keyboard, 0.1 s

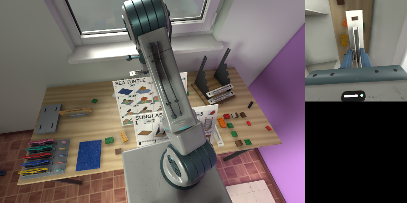R -48 658 652, -6 97 25, -21 -26 94, 21. Base. Head -14 57. Camera 871, 0 84 54, 100 0 0

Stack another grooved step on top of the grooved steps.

> d21 r12 s2 x21
